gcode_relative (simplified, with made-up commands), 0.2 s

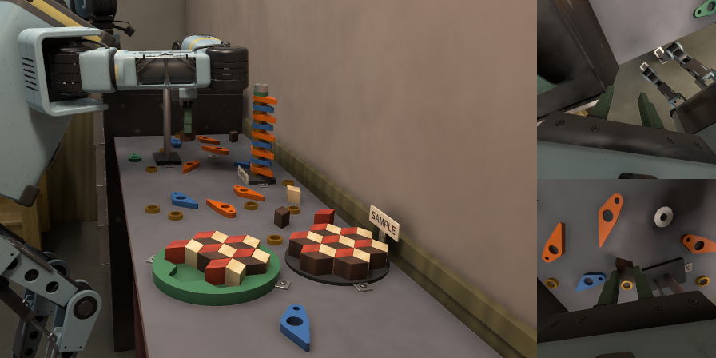R 438 -145 76, 1 0 -100, -52 -86 -1, 26. L 326 140 200, 0 0 -100, -87 -49 0, 43. Base. Camera -400 -1413 401, 65 70 -30, 75 -66 5

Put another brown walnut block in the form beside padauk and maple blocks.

T1 G91 G1 X-9.8 Y-36.6 Z14.8 A0.0 B0.0 C-2.8 S22.3
